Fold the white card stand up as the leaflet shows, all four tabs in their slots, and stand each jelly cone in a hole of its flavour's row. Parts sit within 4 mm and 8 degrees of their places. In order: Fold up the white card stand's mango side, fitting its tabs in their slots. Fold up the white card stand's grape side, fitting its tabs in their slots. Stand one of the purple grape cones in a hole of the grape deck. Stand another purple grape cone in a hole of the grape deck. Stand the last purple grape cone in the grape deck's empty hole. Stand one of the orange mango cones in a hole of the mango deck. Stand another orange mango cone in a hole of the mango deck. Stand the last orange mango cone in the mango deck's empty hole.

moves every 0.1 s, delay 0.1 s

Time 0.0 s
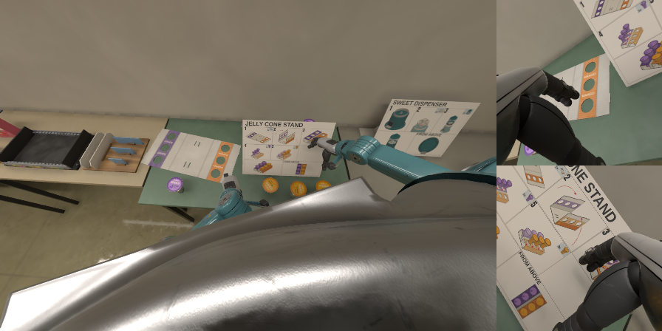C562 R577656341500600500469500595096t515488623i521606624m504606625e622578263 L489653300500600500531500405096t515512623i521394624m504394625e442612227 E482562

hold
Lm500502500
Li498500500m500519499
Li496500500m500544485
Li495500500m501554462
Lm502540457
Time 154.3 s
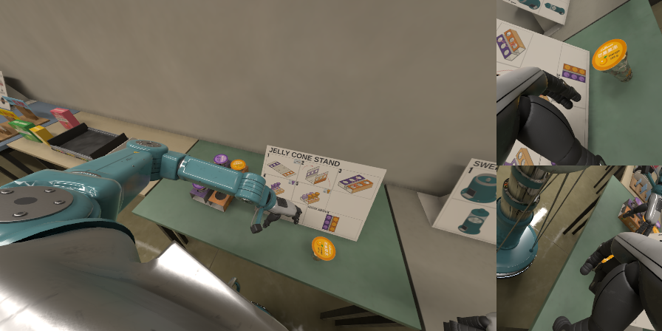C545 R608613245513599494411514543042t515508618i515586618m506544574e622558170 L535638312500600500401500483093t515507624i521399625m504400625e445579328 E533545

L553503477e556515491
L550503478e552512488
L545502480e547508486
L535502484e536505488
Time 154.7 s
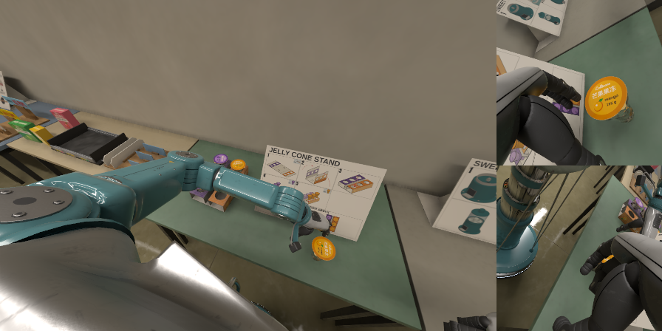C545 R608613245513599494411514543042t515508618i515586618m506544574e622558170 L557639303499600500401499483093t515507624i521399625m504400625e467584324 E533545

L524502489
L512501495
hold
L500500500
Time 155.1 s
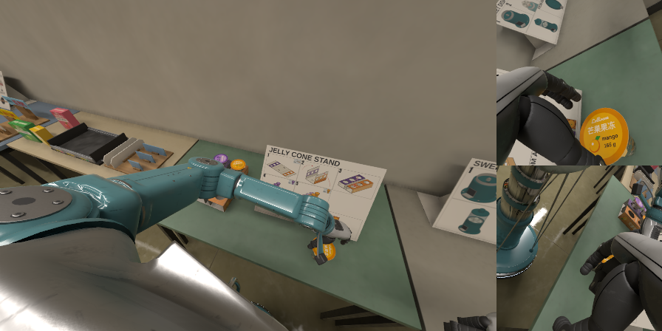C545 R608613245512599494411514543042t515508618i515586618m506544574e622558170 L566639299500600500401500483093t515507624i521399625m504400625e474585321 E533545

hold
L500500500
L500504500
L500511500
L500517499
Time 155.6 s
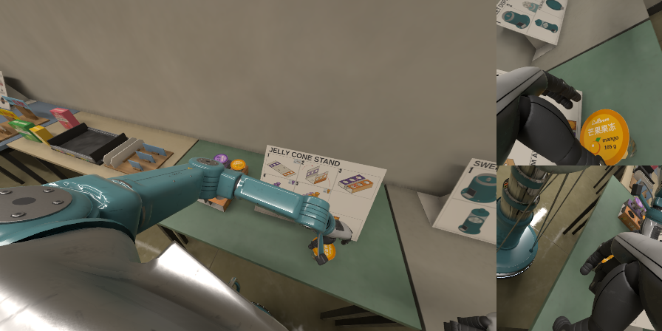C545 R608613245512599494411514543042t515508618i515586618m506544574e622558170 L566640299500600500401500483093t515507624i521399625m504400625e473586321 E533545

L500520500
L500519500t500495500i500506500m500506500
L499516500t500489500i500511500m500511500
L500510499t500489500i500511500m500512500
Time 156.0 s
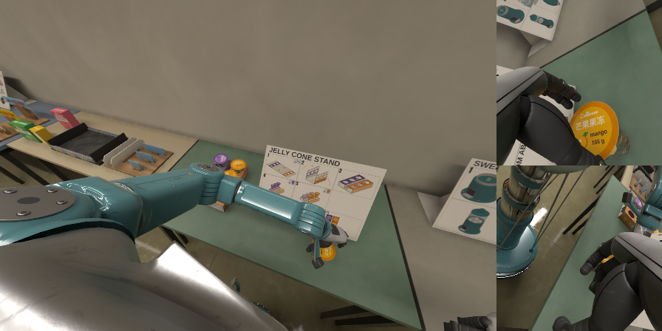C545 R608613245512599494411514543042t515508618i515586618m506544574e622558170 L566648299500600500401500483085t515504625i521404626m504403625e473589318 E533545

L500505499t500490500i500511500m500512500
Lt500502500i500504500m500505500
Li500499500m500505500
Lt500495500i500501500m500499500
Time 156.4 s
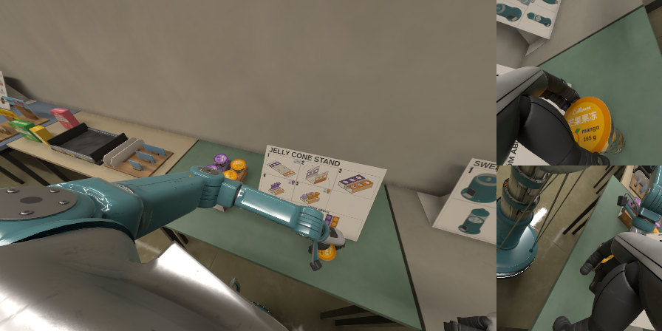C545 R608613245512599494411514543042t515508618i515586618m506544574e622558170 L566650299500600500401500483069t515498625i521413626m504415625e473590318 E533545

Lt500490500i500504500m500501500
Lt500487500i500507500m500503500
Lt500490500m500505499
Lt500490500i499508500m500506499
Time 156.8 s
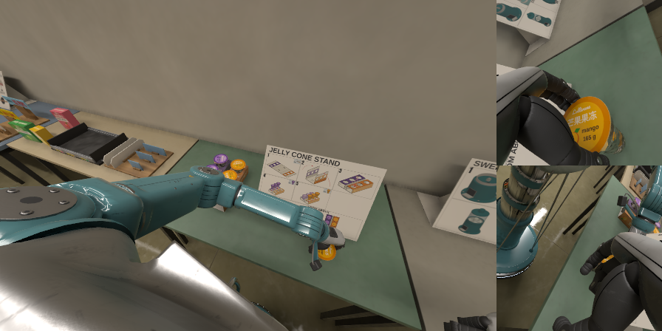C545 R608613245512599494411514543042t515508618i515586618m506544574e622558170 L566650299500600500401500483066t515495625i522413626m504415625e473590318 E533545

L500498500
L500488500
L501475500
L501462500e503483512
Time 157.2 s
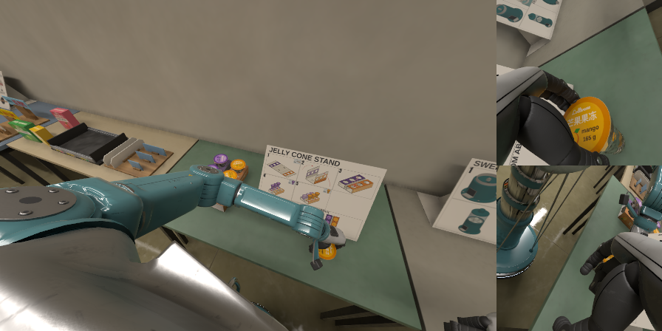C545 R608613245512599494411514543042t515508618i515586618m506544574e622558170 L566647299500600500401500483065t515495624i521414626m504415625e473589318 E533545

L499454501
L494452504
L486455509
L473468517
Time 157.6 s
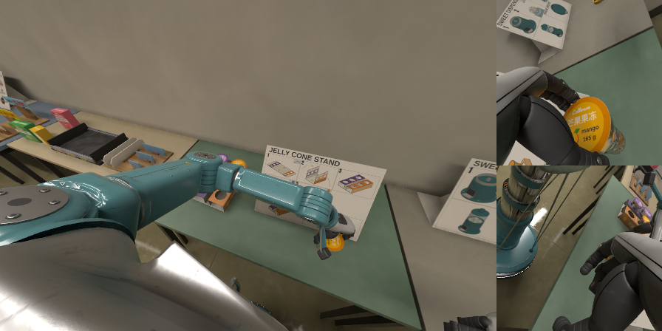C545 R608613245512599494411514543042t515508618i515586618m506544574e622558170 L563626301500600500401500483065t515495624i521414626m504415625e471580326 E533545

L461483524
L454494529e450488514
L452499529e447487510
L453500529e446486506
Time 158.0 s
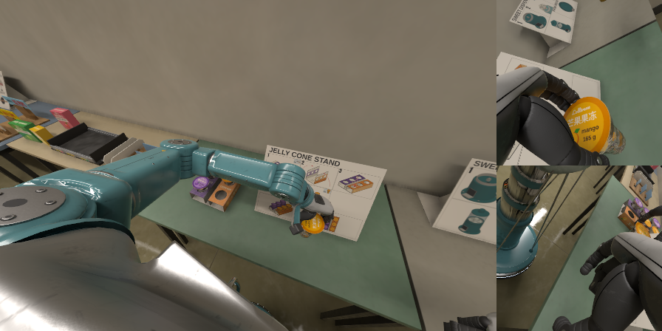C545 R608613245512599494411514543042t515508618i515586618m506544574e622558170 L548622310500600500401500483065t515495624i521414626m504415625e458576330 E533545

L453501529e447485501
L453501530e448483498
L453500530e450482494
L453500530e452479491
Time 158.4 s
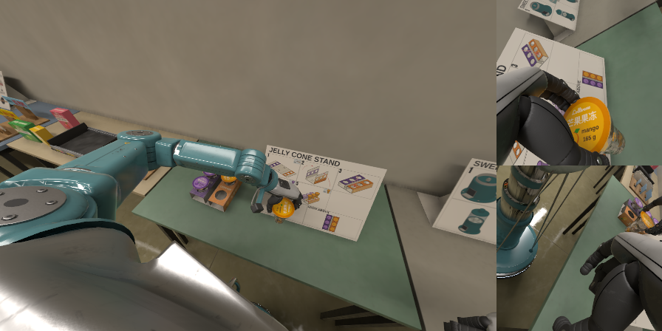C545 R608613245512599494411514543042t515508618i515586618m506544574e622558170 L526622324500600500401500483065t515495624i521414626m504415625e430568330 E533545

L453500530
L452501530
L453501530
L453500530
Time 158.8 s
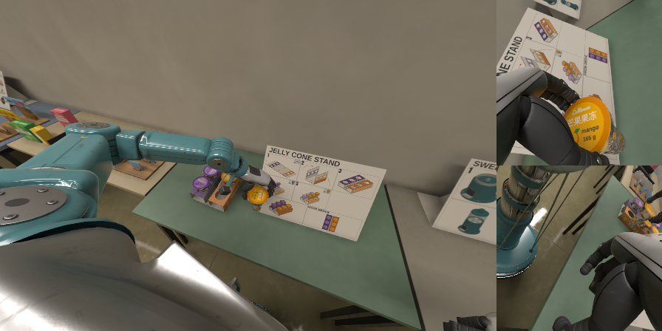C545 R608613245512599494411514543042t515508618i515586618m506544574e622558170 L506623337500600500401500483065t515495624i521414626m504415625e412559325 E533545

L453500529
L452500529
L453501529
L456500528
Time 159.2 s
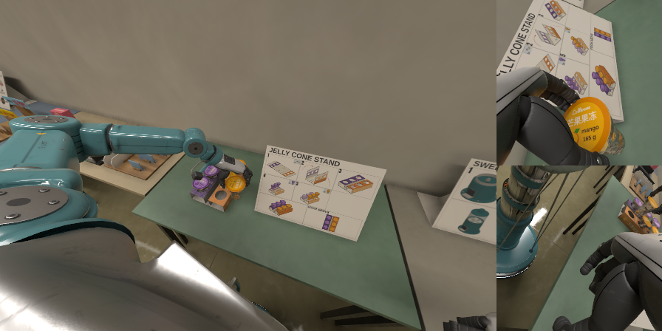C545 R608613245512599494411514543042t515508618i515586618m506544574e622558170 L486623349500600500401500483065t515495624i521414626m504415625e401552318 E533545

L461500525
L470500519
L479500513
L489500507
